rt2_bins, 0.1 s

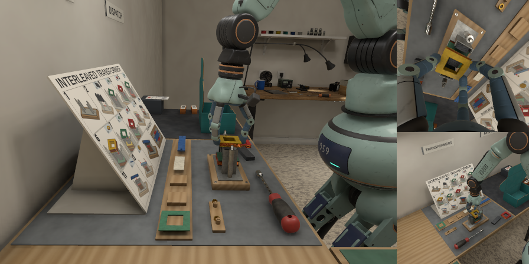R 432 77 106, 7 -1 -100, 99 -10 7, 50, tips 0 -54 148, 19 12 149, -19 12 149. Base. Camera 575 658 311, -13 -94 -31, -99 13 3

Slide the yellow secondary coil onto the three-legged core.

0 128 128 127 128 128 128 191 128 128 128 128 128 128 128 128 128 128 128 128
